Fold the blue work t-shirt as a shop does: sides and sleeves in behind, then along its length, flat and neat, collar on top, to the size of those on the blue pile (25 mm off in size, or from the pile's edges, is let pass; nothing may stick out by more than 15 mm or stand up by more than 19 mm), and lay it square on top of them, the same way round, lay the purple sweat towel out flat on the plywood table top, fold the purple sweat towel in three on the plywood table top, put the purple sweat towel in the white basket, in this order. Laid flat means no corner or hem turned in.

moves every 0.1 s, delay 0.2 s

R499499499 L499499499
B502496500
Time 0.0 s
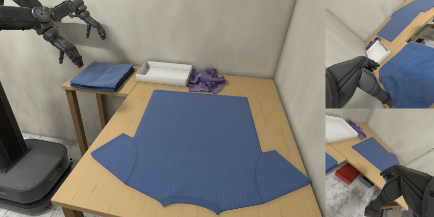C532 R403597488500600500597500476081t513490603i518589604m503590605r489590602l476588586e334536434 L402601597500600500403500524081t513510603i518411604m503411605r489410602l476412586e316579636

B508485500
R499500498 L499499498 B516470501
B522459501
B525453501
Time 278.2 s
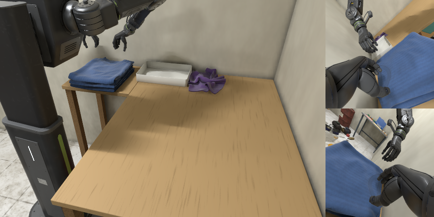C532 R439613585492600504409491540044t513511604i518568605m503567605r489567603l477569592e491534518 L394613596509600499401509507044t513489605i517432605m503432605r489432602l477430592e312534568

R495500484 L497500482
R494500480500499500500t500498500i500502500m500502500r500502500l500502500 L497500479500501500500t500502500i500498500m500498500r500498500l500498500e493500497
R493500477 L497500476r500498500e490502496
R492501475500498499500t500497500i500502500m500502500r500502500l500502500 L496501474500502500500t500503500i500498500m500497500r500497500l500498500e490503496
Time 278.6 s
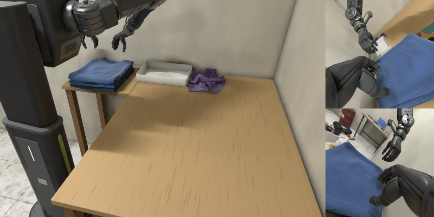C532 R438613582492600504409491540046t513510604i518568605m503569605r489569603l477571592e492533517 L393613593509600499401509507046t513490605i517431606m503431605r489431602l476429592e311533568

R492502473i500502500 L496502472m500498500e491502496
R491503472499498499500i500502500m500502500r500502500 L495503470500502501500t500503500i500498500m500497500r500497500l501498500e491502496
R491505470499498500500t500498500i500502500m500502500r500502500 L495504469500502501500e491502496
R491506469t500498500i500502500m500503500r500503500l500502500 L495505468500502501500t500503500i500497500m500497500r500497500l501498499e491502496
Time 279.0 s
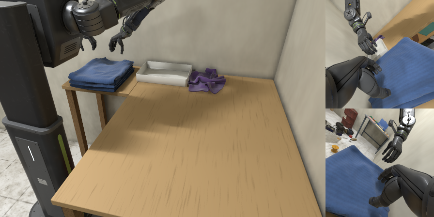C532 R436614574492600504408492538050t513508604i518571605m503571605r489571603l477574592e493530514 L392614585509600499401509509051t513492605i518429606m503429605r489428602l476427592e307533566

R491507468500498500500t500497500i500503500l501501500 L495507468500502501500e493501497
R490508468500498500500 L495508467500502501500t500503500i500497500m500497500r500497500l500497499e496500498
R490508468500497499500t500497500i500503500m501503500r500503500l500502499 L495509467500502501500e502495500
R491510469 L495510467500502500500t500503500i500497500m500497500r500497500l499495498e506490501
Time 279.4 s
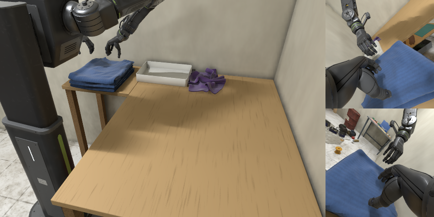C532 R433616564493600503407492536055t513506604i518573605m503573605r489574603l477575592e495528512 L390616575508600499401508511057t513495605i518426606m503426605r489425602l478427592e304533565

R491511469499497499500t500497500i500503500m500503500r500503500l499504499 L495510468500503500500e509490502
R492511470m500502500 L495511469t500503500i500497500m500498500r500498500l500497499e506497502
R492511471499497500500t500497500i500502500m500502500r500502500 L496512469499503501500e496513501
R492512471499497499500l500501500 L497513469499503501500e476544495
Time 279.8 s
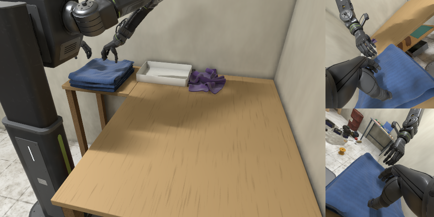C532 R429620554493600503406493534061t513503605i518576605m503576605r489577603l477578590e495527511 L388619564508600499401508514062t513498605i518423606m503423605r489422602l477424591e306530565

R492515472499497499500e500507503 L496515471500503501500e465562490
R492517473499497498500e502512503 L494517475501503502500e467563485
R493518477500497499500e503517503 L493518480e478551486
R494519480500497499500e503519503 L495519482501503502500e487539489
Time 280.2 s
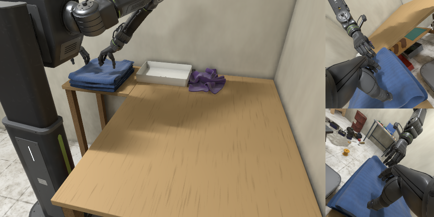C532 R427624545494600502405494531065t513501605i518578605m504578605r489578603l477579590e494527512 L387624555506600498402507517065t513500605i518422606m503422605r489422602l477420590e300540564

R496520485500497499500e507526499 L498520486e495529493
R497520489e512534494 L499521489e500522497
R498520492500499499500e514537491 L500520493e502519498
R498519495e511535491 L500520495e503518498
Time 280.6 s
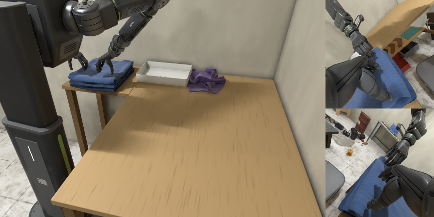C532 R425631539496600501404495527065t513500605i518578605m504578605r489578603l477579590e495532513 L385630549504600499402504520065t513500605i518422606m503422605r489422602l477420590e294555560

R499518496500500499500e508531493 L500518496e504515499
R499516497e505525495 L500516497500501501500e503514499
R499511498 L500510498e503509500
Lt500497500i500501500m500501500r500504500l500504502e502505500
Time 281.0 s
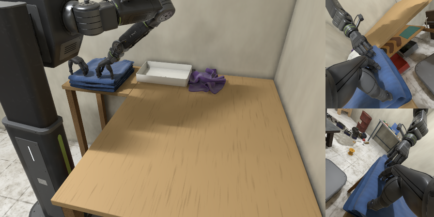C532 R425637538497600501404497527065t513500605i518578605m504578605r489578603l477579590e499544510 L385637548504600499402504520065t513500605i518422606m503422605r489422602l477420590e295561559

Lt500492501i500504501m500503500r500505500l500505502
Lt500486501i500507501m500504500r500505500
Lt500490500i500506500r500503500l500503501
Lt500496500i500502500r500502500
